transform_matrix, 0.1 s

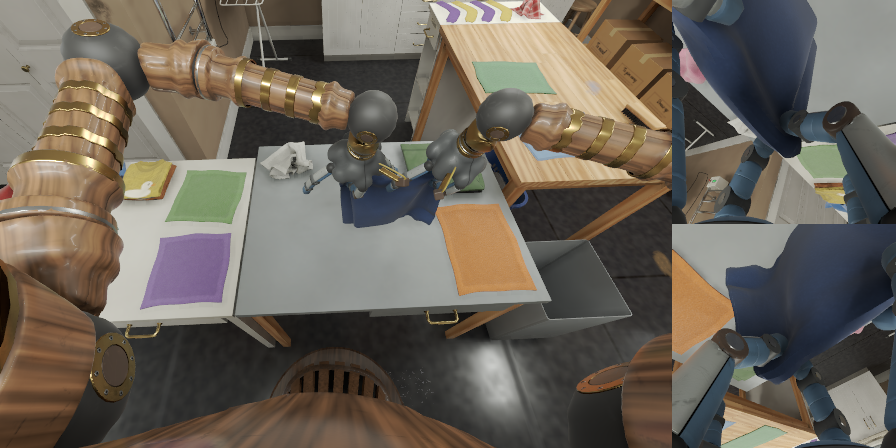R 614 -207 1110, 32 11 -94, 88 32 34, 3, tips 0 -8 177, 116 0 177, 1 15 178, -116 0 177. L 588 10 1111, 32 11 -94, -89 -32 -34, 3, tips 0 8 175, 124 0 174, 2 -15 175, -115 0 177. Base. Head 5 58. Camera 106 4 1671, 52 5 -85, 9 -100 0
right matrix: -0.335 0.885 0.324 0.614 0.942 0.316 0.109 -0.207 -0.006 0.342 -0.940 1.110; gripper: 0.003; thumb: 0.000 -0.008 0.177; index: 0.116 0.000 0.177; middle: 0.001 0.015 0.178; ring: -0.116 0.000 0.177
left matrix: 0.334 -0.886 0.322 0.588 -0.942 -0.316 0.110 0.010 0.004 -0.340 -0.940 1.111; gripper: 0.003; thumb: 0.000 0.008 0.175; index: 0.124 0.000 0.174; middle: 0.002 -0.015 0.175; ring: -0.115 0.000 0.177
base: 0.000 0.000 0.000
head: 0.087 1.013

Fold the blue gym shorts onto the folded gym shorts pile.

right matrix: -0.334 0.885 0.325 0.613 0.942 0.316 0.109 -0.207 -0.006 0.343 -0.939 1.111; gripper: 0.000; thumb: 0.000 0.020 0.155; middle: 0.000 -0.028 0.144
left matrix: 0.334 -0.885 0.323 0.587 -0.942 -0.316 0.110 0.010 0.004 -0.341 -0.940 1.111; gripper: 0.000; thumb: 0.000 -0.016 0.157; index: 0.129 0.000 0.171; middle: 0.000 0.020 0.147
head: 0.085 1.013
